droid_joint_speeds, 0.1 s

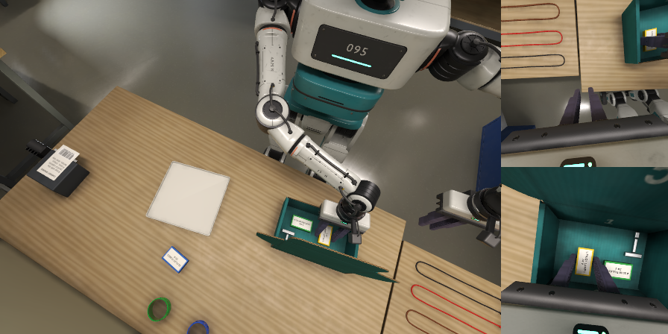R joints 71 -15 -90 56 61 -80 71, 490 141 19, 21 1 -98, 5 -100 0, 44. L joints 73 79 -72 116 87 -92 37, 380 379 141, 0 1 -100, 0 -100 -1, 20. Torso joints 362. Base. Camera 708 -65 809, -40 -13 -91, -37 93 3

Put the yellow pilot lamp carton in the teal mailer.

[0.00, -0.01, 0.00, -0.01, 0.00, 0.00, 0.00, 0.61, 0.00, 0.00, 0.00, 0.00, 0.00, 0.00, 0.00, 0.84, 0.000, 0.000, 0.000, 0.00]
